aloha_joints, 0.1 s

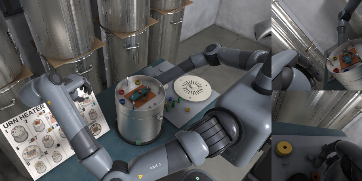R joints 67 27 -95 66 46 -76 123, 668 -131 0, 0 -1 -100, 61 -79 1, 15, tips 18 25 108, 26 68 109, 6 44 75, -13 40 67. L joints 26 63 17 92 115 -99 -47, 523 367 373, 10 -33 -94, -26 90 -35, 20, tips 17 -29 123, 25 -65 125, 6 -65 124, -14 -66 121. Torso joints 620. Base. Camera -51 624 991, 52 -48 -70, -67 -74 0
[0.459, 1.096, 0.295, 1.606, 2.012, -1.734, -0.819, 0.21, 0.017, -0.029, 0.123, 0.025, -0.065, 0.125, 0.006, -0.065, 0.124, -0.014, -0.066, 0.121, 1.175, 0.463, -1.660, 1.158, 0.805, -1.329, 2.147, 0.15, 0.018, 0.025, 0.108, 0.026, 0.068, 0.109, 0.006, 0.044, 0.075, -0.013, 0.040, 0.067, 0.620, 0.000, 0.000, 0.000]

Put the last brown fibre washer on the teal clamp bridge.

[0.459, 1.096, 0.294, 1.606, 2.012, -1.734, -0.819, 0.21, 0.017, -0.028, 0.124, 0.025, -0.065, 0.125, 0.006, -0.065, 0.124, -0.015, -0.065, 0.121, 1.175, 0.463, -1.660, 1.158, 0.805, -1.328, 2.147, 0.08, 0.018, 0.030, 0.108, 0.026, 0.063, 0.109, 0.006, 0.044, 0.074, -0.013, 0.040, 0.066, 0.620, 0.000, 0.000, 0.000]
